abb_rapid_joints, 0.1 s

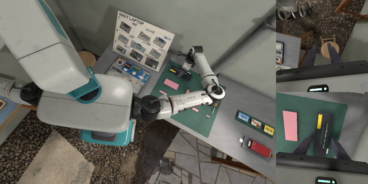R joints 74 72 -87 83 -93 77 -56, 450 -494 30, 1 0 -100, 92 -39 0, 72. L joints 83 86 -66 119 99 -105 -145, 340 401 216, 0 0 -100, -1 100 0, 42. Torso joints 385. Base. Camera -73 -191 940, 33 1 -95, 12 -99 3
T_ROB_R: MoveAbsJ [73.6,72.4,-86.9,83.1,-93.3,76.6,-56.4], vmax, fine, tool0;
T_ROB_R: g_MoveTo 72.2;
T_ROB_L: MoveAbsJ [83.3,86.1,-65.6,119.5,98.6,-105.3,-145.2], vmax, fine, tool0;
T_ROB_L: g_MoveTo 42.1;
Set_torso [385.2];
Set_base [0.0,0.0,0.0];

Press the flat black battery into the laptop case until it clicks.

T_ROB_R: MoveAbsJ [72.9,72.2,-87.1,82.8,-93.4,75.8,-56.5], vmax, fine, tool0;
Set_base [-0.1,0.0,0.0];
